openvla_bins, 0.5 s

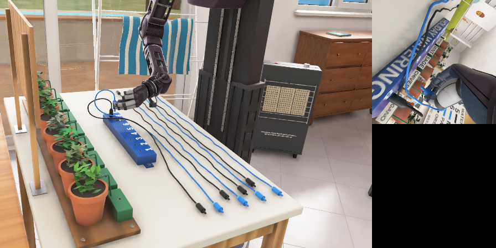R -234 -66 1207, -96 21 -17, 24 39 -89, 9, tips 14 28 104, 19 49 106, 5 49 105, -9 37 47, -19 35 42. Base. Camera 536, 9 -91 -40

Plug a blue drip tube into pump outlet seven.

127 147 136 129 128 129 0 127 125 129 128 129 128 128 129 128 128 128 128 128 128 128 128 128 128
